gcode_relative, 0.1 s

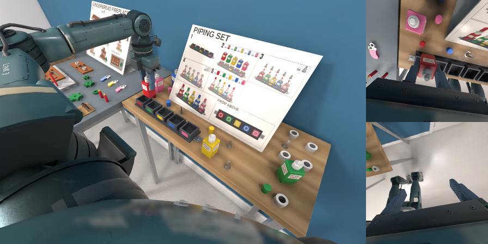R 287 -326 242, 0 0 -100, 0 -100 0, 110. L 401 515 92, -2 1 -100, 1 -100 -1, 37. Base. Camera 89 54 433, 52 46 -72, 67 -75 0

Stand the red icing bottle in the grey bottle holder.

T2 G91 G1 X-6.8 Y3.1 Z-0.2 A0.0 B0.0 C0.0 S34.6
